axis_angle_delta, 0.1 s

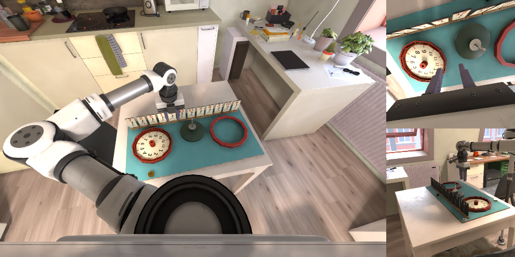R 667 94 921, -3 -1 -100, 23 -97 0, 39. Base. Head 0 54. Camera 243 0 1427, 59 0 -81, 0 -100 0

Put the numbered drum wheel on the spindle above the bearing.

position: 2.6 -6.1 -1.0; rotation: 0.33 -0.67 -0.67 1.5
base: 0.0 0.0 0.0
